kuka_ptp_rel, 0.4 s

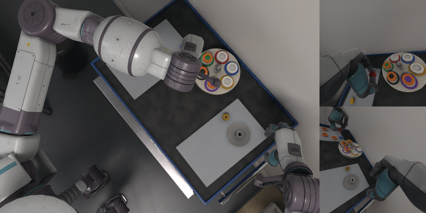R joints 144 57 -92 102 97 -65 12, 771 -225 155, 1 0 -100, 82 57 1, 46, tips 21 25 153, 34 92 155, 9 91 155. L joints 136 40 -86 107 66 -107 98, 766 156 120, -1 0 -100, -79 -62 1, 8, tips 24 -37 132, 27 -76 135, 9 -55 79. Torso joints 333. Base. Camera 486 -25 1042, 10 13 -99, 77 -63 0

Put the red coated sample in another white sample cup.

R: PTP_REL {A1 -0.08, A2 -0.15, A3 -0.05, A4 -0.18, A5 -0.01, A6 0.03, A7 -0.05}
R: GRIP(46.9)
L: PTP_REL {A1 6.21, A2 -12.14, A3 -11.88, A4 -18.88, A5 5.83, A6 2.01, A7 8.81}
L: GRIP(0.0)
